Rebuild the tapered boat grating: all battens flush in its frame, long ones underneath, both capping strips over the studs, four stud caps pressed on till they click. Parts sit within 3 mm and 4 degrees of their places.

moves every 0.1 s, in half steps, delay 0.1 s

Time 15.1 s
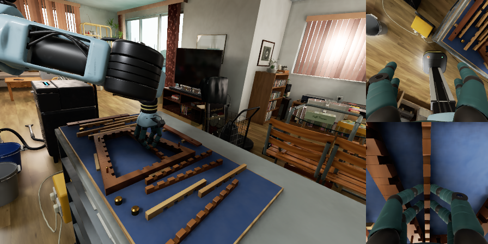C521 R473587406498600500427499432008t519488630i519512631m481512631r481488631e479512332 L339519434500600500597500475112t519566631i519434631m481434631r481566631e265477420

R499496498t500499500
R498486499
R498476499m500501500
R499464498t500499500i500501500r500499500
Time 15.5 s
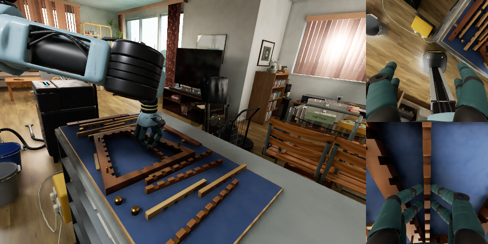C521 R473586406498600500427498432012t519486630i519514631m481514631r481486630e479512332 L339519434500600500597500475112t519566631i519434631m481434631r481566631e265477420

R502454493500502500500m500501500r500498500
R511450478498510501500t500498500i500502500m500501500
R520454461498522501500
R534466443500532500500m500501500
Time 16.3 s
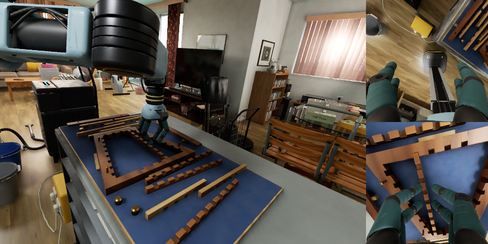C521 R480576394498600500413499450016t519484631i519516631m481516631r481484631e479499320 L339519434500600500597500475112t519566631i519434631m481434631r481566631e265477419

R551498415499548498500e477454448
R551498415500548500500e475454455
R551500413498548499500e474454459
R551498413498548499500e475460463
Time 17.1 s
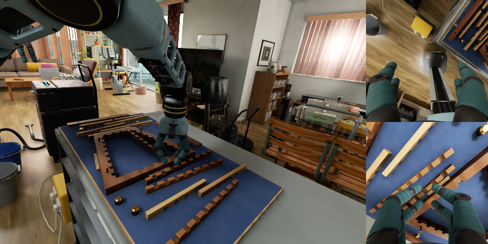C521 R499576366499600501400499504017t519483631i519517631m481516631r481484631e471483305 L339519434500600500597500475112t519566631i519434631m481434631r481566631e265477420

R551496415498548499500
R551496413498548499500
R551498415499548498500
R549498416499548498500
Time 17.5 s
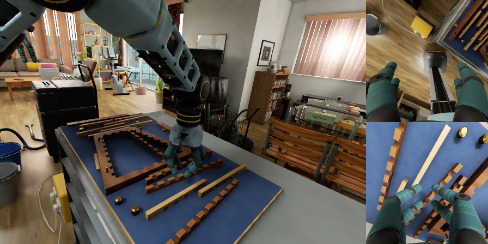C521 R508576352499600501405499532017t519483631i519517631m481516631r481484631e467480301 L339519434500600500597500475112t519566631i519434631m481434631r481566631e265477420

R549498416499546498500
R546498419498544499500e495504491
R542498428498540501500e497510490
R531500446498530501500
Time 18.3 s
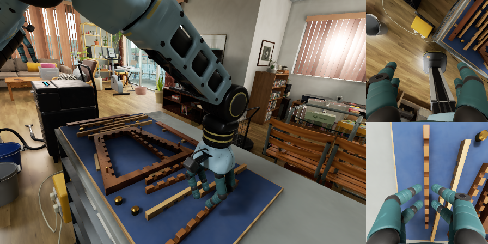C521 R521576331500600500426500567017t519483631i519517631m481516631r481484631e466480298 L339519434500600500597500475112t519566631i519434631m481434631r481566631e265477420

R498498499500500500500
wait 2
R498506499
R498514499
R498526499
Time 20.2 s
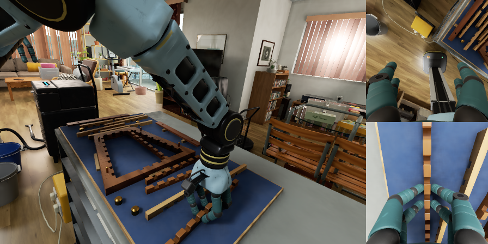C521 R521588331500600500426500567010t519488632i519514632m481514632r481487631e469485302 L339519434500600500597500475112t519566631i519434631m481434631r481566631e265477420

Rt500501499i500498499m500498499r500501499
Rt500508497i500488495m500488495r500511495
Rt500515493i500478489m500478489r500522489
Rt500520490i500472484m500471484r500528484
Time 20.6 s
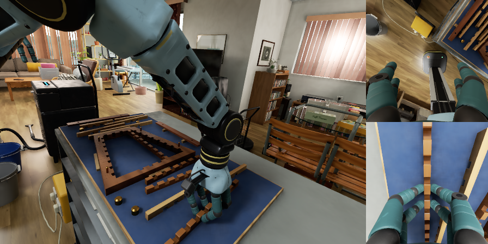C521 R521588331500600500426500567007t519489631i519512631m481512631r481488631e469485302 L339519434500600500597500475112t519566631i519434631m481434631r481566631e265477420

R498496499i500472484m500472484
R498488499t500518491
R498478499
R498462499
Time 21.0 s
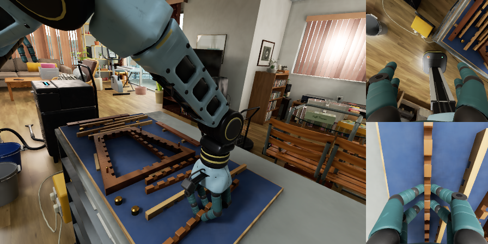C521 R521587331500600500426500567006t519490631i519512631m481511631r481489631e469484301 L339519434500600500597500475112t519566631i519434631m481434631r481566631e265477420

R496450501
R487442514500492500500
R475444530500482500500
R459456549500470500500e484482488
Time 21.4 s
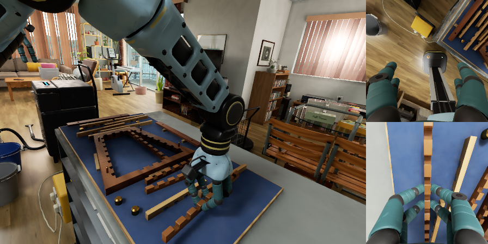C521 R519578333500600500423500564006t519490631i519512631m481511631r481489631e466479299 L339519434500600500597500475112t519566631i519434631m481434631r481566631e265477420

R449470562500462500500
R441484572501456502500
R438492575501452502500
R436498578501452502500
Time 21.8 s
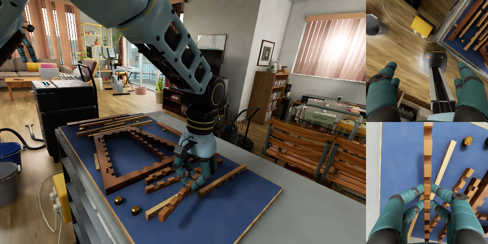C521 R511574345500600500410500544006t519490631i519512631m481511631r481489631e465478299 L339519434500600500597500475112t519566631i519434631m481434631r481566631e265477420

R436498578502452501500
R436498578502452501500
R436498578502452501500
R436498578501452502500
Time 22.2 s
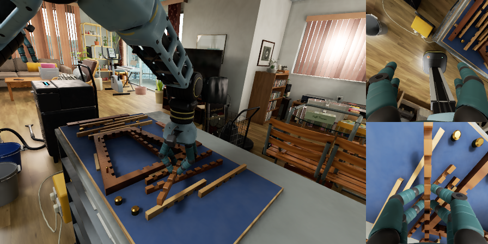C521 R500574358499600500402499517006t519490631i519512631m481511631r481489631e467479302 L339519434500600500597500475112t519566631i519434631m481434631r481566631e265477420

R436498578501452502500
R436498578500452500500
R434498578502452499500
R434498576502452501500
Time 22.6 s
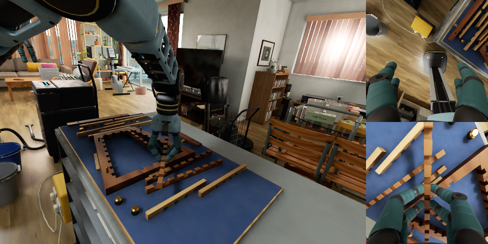C521 R490574371499600499401499489006t519490631i519512631m481511631r481489631e471483307 L339519434500600500597500475112t519566631i519434631m481434631r481566631e265477420

R436498576501452502500
R436498578501452502500
R436498578500452500500
R436498578502452499500
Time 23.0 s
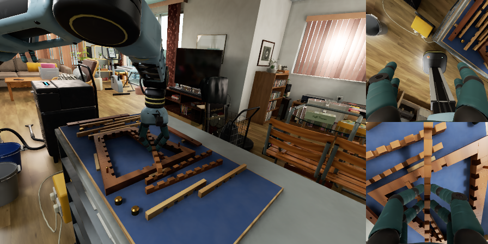C521 R479574385499600499408498462006t519490631i519512631m481511631r481489631e476491314 L339519434500600500597500475112t519566631i519434631m481434631r481566631e265477420

R436498578502452499500
R441498570502456501500
R448500560501462502500
R464508541500474500500
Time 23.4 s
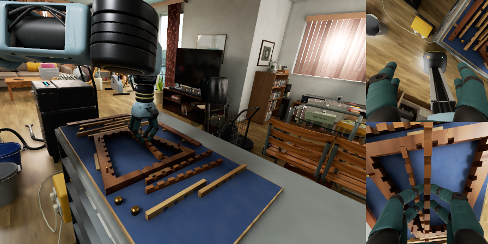C521 R470574396499600499419498441006t519490631i519512631m481511631r481489631e479499321 L339519434500600500597500475112t519566631i519434631m481434631r481566631e265477420

R480516524
R490524509502494499500
R494528502
R498526499
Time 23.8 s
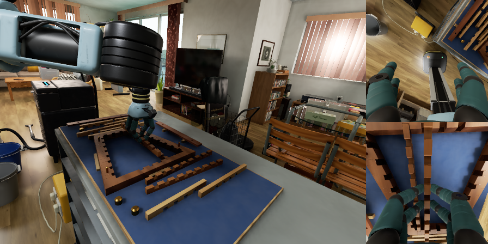C521 R467577400499600499425498434006t519490631i519512631m481511631r481489631e480506327 L339519434500600500597500475112t519566631i519434631m481434631r481566631e265477420

R498520499
R498512499
hold
hold
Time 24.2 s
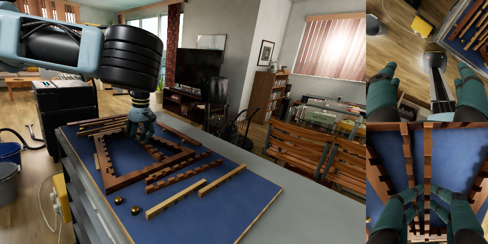C521 R467581400499600499425498434006t519490631i519512631m481511631r481489631e480507327 L339519434500600500597500475112t519566631i519434631m481434631r481566631e265477419

hold
hold
R499502498497496505500
R499504498496492509500
R499504498496492509500
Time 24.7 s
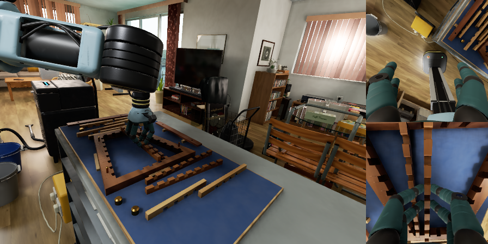C521 R467581400497600498426497433006t519490631i519512631m481511631r481489631e480507327 L339519434500600500597500475112t519566631i519434631m481434631r481566631e265477420

R499504498
R499504498
R499506498
R499508498499500498500
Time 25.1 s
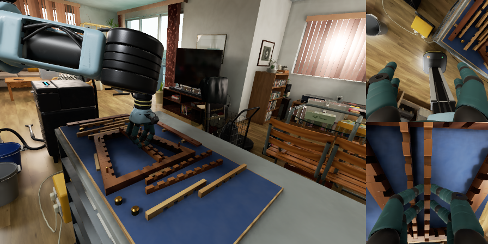C521 R467582400494600497428493431006t519490631i519512631m481511631r481489631e480508328 L339519434500600500597500475112t519566631i519434631m481434631r481566631e265477420

R498510499
R498510499
R498510499
R498512499
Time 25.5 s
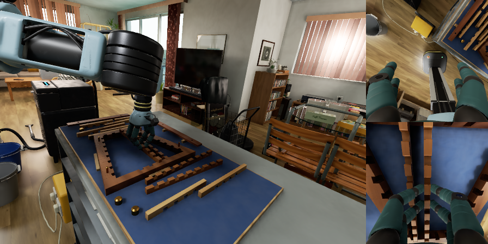C521 R467584400495600496428494431006t519490631i519512631m481511631r481489631e480509328 L339519434500600500597500475112t519566631i519434631m481434631r481566631e265477420

R498512499
R498512499
R499510498
hold
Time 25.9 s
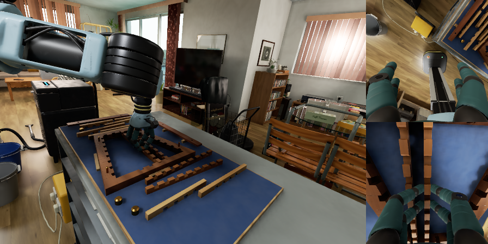C521 R467586400495600496428494431006t519490631i519512631m481511631r481489631e479510329 L339519434500600500597500475112t519566631i519434631m481434631r481566631e265477420

hold
hold
R498500499t500509496i500485493m500485493r500514494
Rt500501500i500501500m500501500r500500501
R498498499t500498500i500502500m500502500r500498500
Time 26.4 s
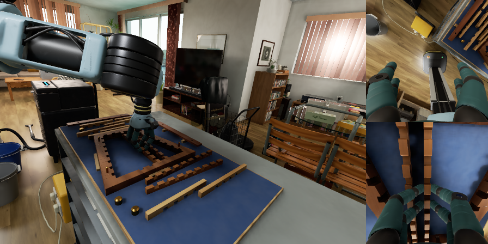C521 R467587400495600496428494431006t519490631i519512631m481512631r481489631e479510329 L339519434500600500597500475112t519566631i519434631m481434631r481566631e265477420

Rt500496500i500504500m500504500r500496500
hold
R498496499
R499488498t500499500i500500499
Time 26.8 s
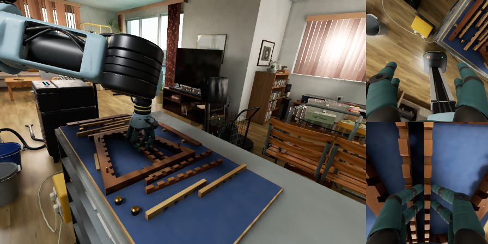C521 R467587400495600496428494431014t519486631i519516631m481516631r481485631e479510329 L339519434500600500597500475112t519566631i519434631m481434631r481566631e265477420

R499476498t500498500i500500499r500499500
R499462498500498500500i500501500r500499500
R503452495500496500500i500501500
R513448488500486500500r500499500
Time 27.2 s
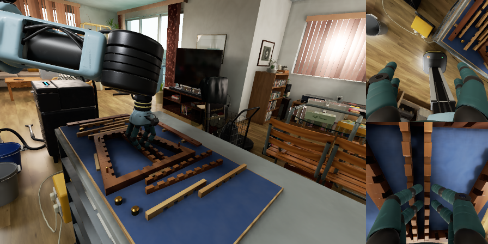C521 R467583400495600496428494431016t519484631i519517631m481516631r481484631e480509328 L339519434500600500597500475112t519566631i519434631m481434631r481566631e265477420

R528454480500476500500
R540468472500464500500
R549482468502456499500
R554492464501452498500
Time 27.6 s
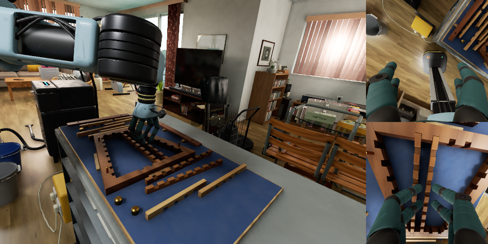C521 R473576396496600496442494419017t519484631i519517631m481516631r481484631e479503324 L339519434500600500597500475112t519566631i519434631m481434631r481566631e265477420

R558496461501452498500
R558498461501452498500
R558498461501450498500
R556498462501450498500e494480477
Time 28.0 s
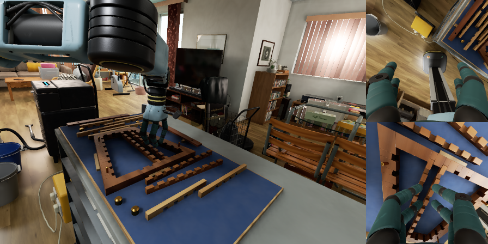C521 R483576390497600496467495406017t519484631i519517631m481516631r481484631e478497319 L339519434500600500597500475112t519566631i519434631m481434631r481566631e265477420

R556498462504450499500
R556498462502450499500
R558498461502450499500
R558498461501450498500
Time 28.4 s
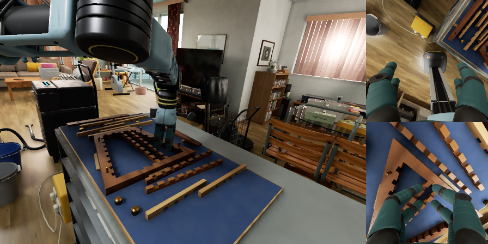C521 R493576384499600497496497400017t519484631i519517631m481516631r481484631e477494316 L339519434500600500597500475112t519566631i519434631m481434631r481566631e265477420

R558498463503450497500
R558498461504450499500
R556498462502452499500
R556498462502452499500
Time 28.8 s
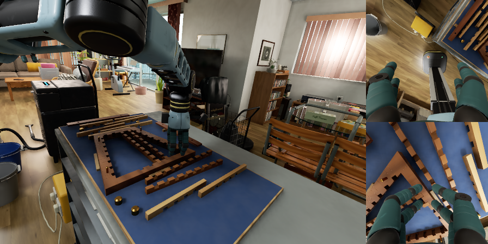C521 R502576379499600498521499402017t519484631i519517631m481516631r481484631e476492314 L339519434500600500597500475112t519566631i519434631m481434631r481566631e265477420

R556498462502450499500
R554498464502452499500
R551498465502456499500
R536500473502468499500
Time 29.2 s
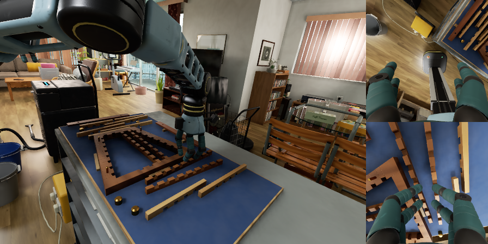C521 R512576373499600499548500412017t519484631i519517631m481516631r481484631e476490313 L339519434500600500597500475112t519566631i519434631m481434631r481566631e265477420

R522504483501478498500
R510502491
hold
hold
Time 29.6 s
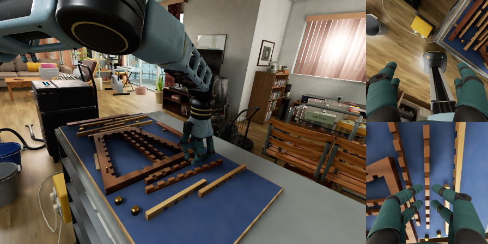C521 R516576370500600500558500419017t519484631i519517631m481516631r481484631e476491313 L339519434500600500597500475112t519566631i519434631m481434631r481566631e265477420

R498498499500500500500
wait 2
R498506499
R496514499
R496526499
R496536499
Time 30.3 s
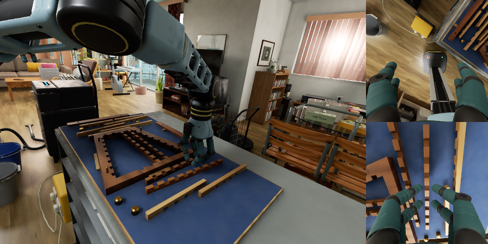C521 R516577370500600500559500419017t519484631i519517631m481516631r481484631e476491313 L339519434500600500597500475112t519566631i519434631m481434631r481566631e265477420

R498542499
R498544499
R498536499
R496528499
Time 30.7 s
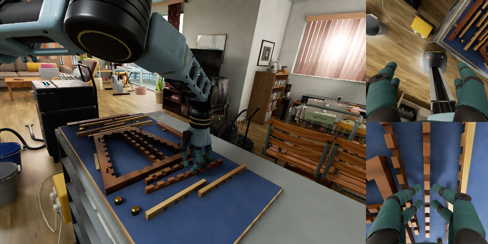C521 R516584370500600500558500419017t519484631i519517631m481516631r481484631e477493315 L339519434500600500597500475112t519566631i519434631m481434631r481566631e265477420

hold
hold
hold
hold
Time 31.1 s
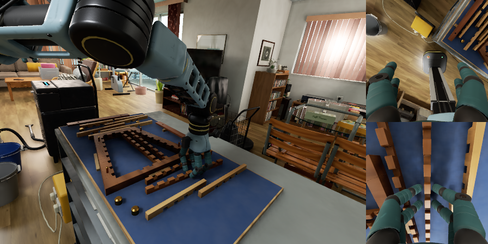C521 R516588370500600500558500419017t519484631i519517631m481516631r481484631e477495316 L339519434500600500597500475112t519566631i519434631m481434631r481566631e265477420

Rt500504501i500496501m500494500r500505500
hold
Rt500505500i500495500m500494500r500505500
Rt500506500i500494500m500499500r500505500
Rt500501500i500497500m500499499r500500499
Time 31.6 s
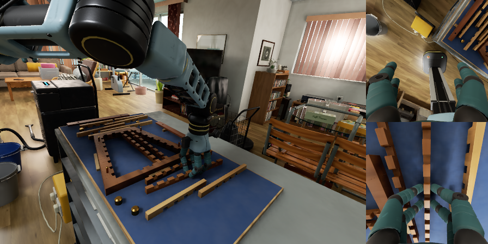C521 R516588370500600500559500419010t519488632i519513632m481513632r481487631e477495316 L339519434500600500597500475112t519566631i519434631m481434631r481566631e265477420

Rt500508496i500489495m500486494r500511495
Rt500514492i500478488m500475487r500521489
Rt500519489i500471482m500469482r500528484
R498494499i500472483m500471483
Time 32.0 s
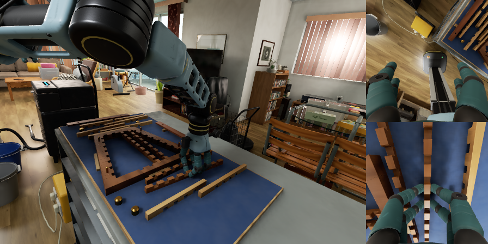C521 R516588370500600500558500419006t519489631i519512631m481511631r481488631e477495316 L339519434500600500597500475112t519566631i519434631m481434631r481566631e265477420

R498484499t500518491i500473484
R498468499
R498452499
R490442501500506500500
